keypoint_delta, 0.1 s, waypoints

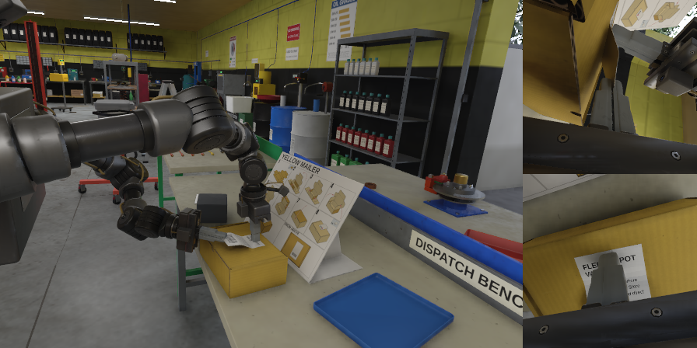R 4 433 868, 8 99 9, 43 5 -90, 0. L -88 425 841, 98 8 -20, 9 -99 4, 0. Base. Camera 1327, 1 28 96, 100 -5 0

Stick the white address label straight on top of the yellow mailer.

R501508499498500502499500502 L500500500499500500499500500 B501500500
